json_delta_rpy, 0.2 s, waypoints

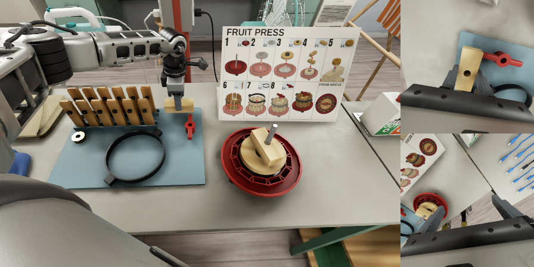R 561 -273 301, 0 0 -100, 0 -100 0, 110. L 528 316 68, 0 0 -100, -89 -46 0, 40. Base. Head 26 52. Camera 108 33 527, 56 27 -78, 43 -90 0

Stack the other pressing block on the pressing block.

{"right": {"position": {"x": 0.1, "y": -0.2, "z": 0.0}}, "left": {"position": {"x": -19.0, "y": -75.7, "z": 50.0}, "rotation": {"roll": -0.5, "pitch": -0.2, "yaw": -0.1}, "grip": 0.00}, "head": {"pan": -0.5, "tilt": -0.1}}
